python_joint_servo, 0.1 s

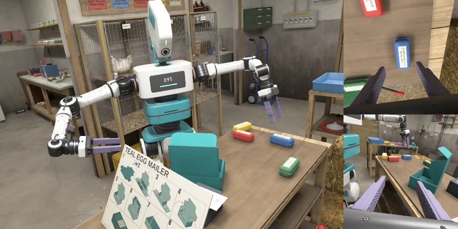R joints 63 75 -81 68 -12 94 -109, 420 -337 183, 0 98 -18, 100 0 0, 72. L joints 125 82 -121 109 -100 79 -125, 462 474 156, 31 14 -94, -48 87 -3, 72. Torso joints 401. Base. Camera 1477 -339 671, -91 23 -34, 28 95 -10
right.servo_j([1.099, 1.308, -1.412, 1.193, -0.210, 1.633, -1.907])
right.gripper.move(0.072)
left.servo_j([2.174, 1.439, -2.117, 1.894, -1.747, 1.377, -2.173])
left.gripper.move(0.072)
torso.move(0.401)
base.move(0.000, 0.000, 0.000)

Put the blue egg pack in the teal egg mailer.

right.servo_j([1.100, 1.308, -1.412, 1.191, -0.210, 1.634, -1.907])
left.servo_j([2.170, 1.456, -2.115, 1.889, -1.762, 1.372, -2.257])
